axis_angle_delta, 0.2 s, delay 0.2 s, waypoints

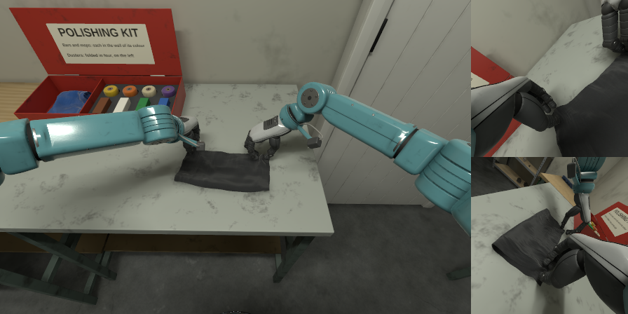R 555 -74 841, 0 0 -100, 13 99 0, 15, tips 15 32 125, 21 62 126, 4 62 125. L 590 125 842, 5 -1 -100, -99 15 -5, 16, tips 15 -31 125, 21 -62 126, 4 -62 125. Base. Head 0 52. Camera 145 0 1352, 62 0 -78, 0 -100 0

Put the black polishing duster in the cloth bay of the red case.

right position: 0.0 -0.5 0.0; gripper: 2.5; thumb: 0.0 -0.4 0.0; index: 0.0 0.4 0.0; middle: 0.0 0.4 0.0
left position: 0.3 0.0 0.0; rotation: 0.52 -0.83 0.19 0.2; gripper: 2.5; thumb: 0.0 0.4 0.0; index: 0.0 -0.4 0.0; middle: 0.0 -0.4 0.0
base: 0.0 0.0 0.0
